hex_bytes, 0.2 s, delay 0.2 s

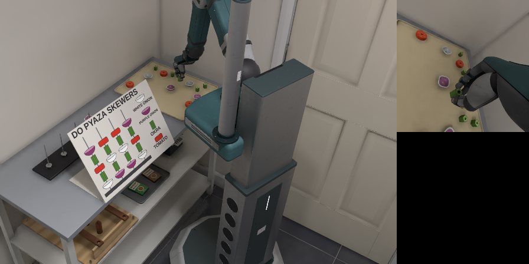R -26 1233 1787, 0 100 0, -41 0 91, 13, tips 15 29 124, 21 58 126, 4 55 125. Base. Camera 1345, 3 66 75, 100 -5 0

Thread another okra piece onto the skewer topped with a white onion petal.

A117D86C180E7FE6F1FFF80180F7F38057F27F5800800800800800800
